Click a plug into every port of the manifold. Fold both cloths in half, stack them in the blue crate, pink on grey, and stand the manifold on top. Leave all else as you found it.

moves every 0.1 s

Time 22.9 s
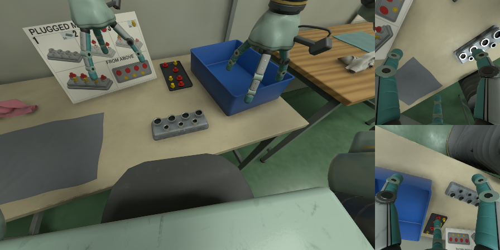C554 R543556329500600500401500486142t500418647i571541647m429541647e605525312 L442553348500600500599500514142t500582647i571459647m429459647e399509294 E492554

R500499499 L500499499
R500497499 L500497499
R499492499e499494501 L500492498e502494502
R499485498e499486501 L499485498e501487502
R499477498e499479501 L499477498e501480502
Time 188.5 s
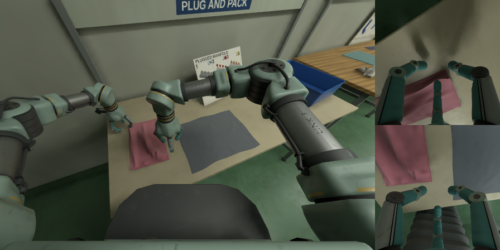C548 R480618329501600500596500473050t500467647i528516647m472517647e549544324 L406642375501599511457491590050t500533647i528484647m472484647e387561304 E500548

R498484489500481501500 L508454496500496499500e497473499
R499484490499480501500e498491499 L525450502500493499500
R500484491499480500500e498491499 L538450507499491499500
R500485491500482500500e496492499 L543452509499490499500
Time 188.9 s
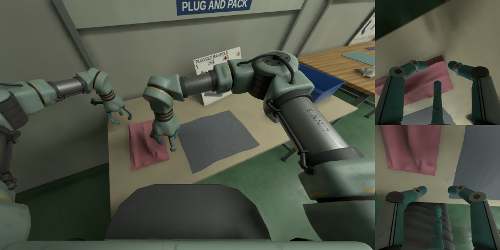C548 R480612326500600500600500498050t500467647i528516647m472517647e549540324 L413625376501599511450491586050t500533647i528484647m472484647e388550305 E500548

R498487491500485500500 L546457510499490498500
R498490493500488500500 L547462510500489498500
L541471509500490498500
R501497498 L533479507500492499500
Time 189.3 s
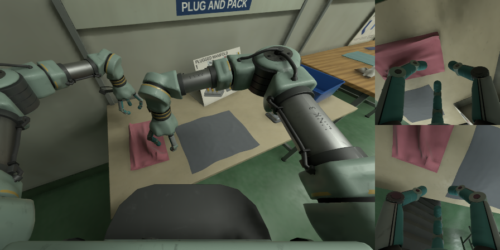C548 R479609324500600500599500515050t500467647i528516647m472517647e548538323 L429612380502599511439493579050t500533647i528484647m472484647e397543311 E500548

L520488503
hold
hold
hold
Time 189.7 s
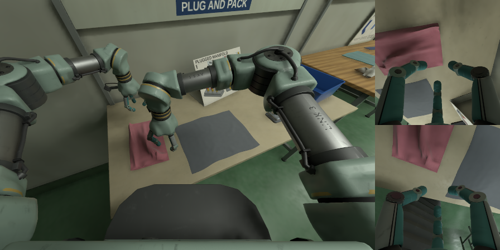C548 R479609323500600500599500515050t500467647i528516647m472517647e548537323 L434609381502599511436493576050t500533647i528484647m472484647e400542312 E500548

hold
L501498499
B501497496
B504486485
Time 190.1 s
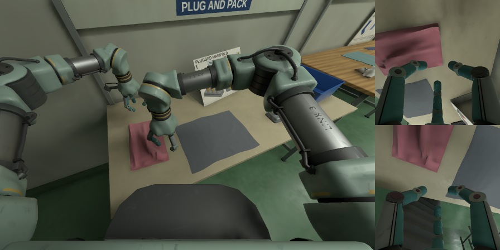C548 R479609324500600500599500515050t500467647i528516647m472517647e548538324 L434609381503599511436493576050t500533647i528484647m472484647e401542313 E500548

B507471470
B510457457
B512448447
B513444443
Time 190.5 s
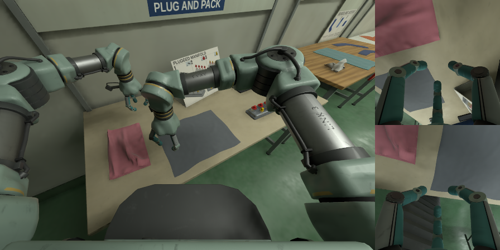C548 R481609324500600500599500515050t500467647i528516647m472517647e552538324 L436609382503599511436494576050t500533647i528484647m472484647e403542313 E500548

B513446444
B511453451
B508465462
B505479477
